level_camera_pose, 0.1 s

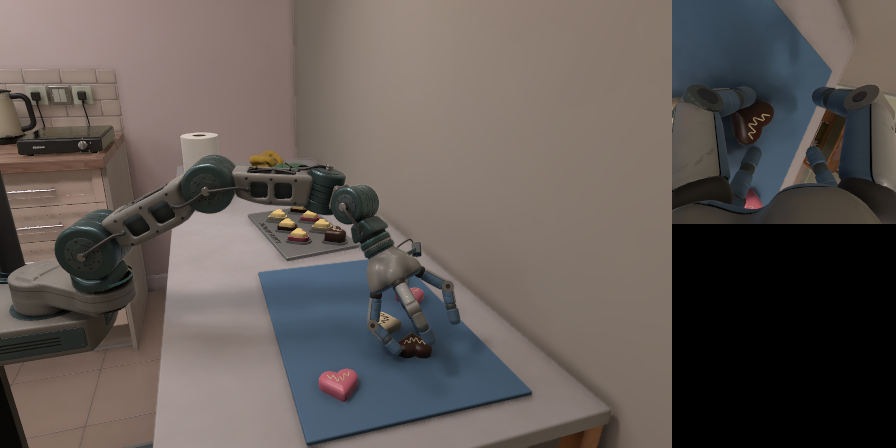R 162 457 672, 47 76 -44, -9 -46 -88, 96, tips 0 -58 157, 57 0 158, 0 57 158, -58 0 157. Base. Camera 517, 0 35 94, 100 -1 0
R541614418547576456491454412096t500500500i500500500m500500500r500500500 B500500500

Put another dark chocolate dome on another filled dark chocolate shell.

R541616418547576456491454411096r499500500
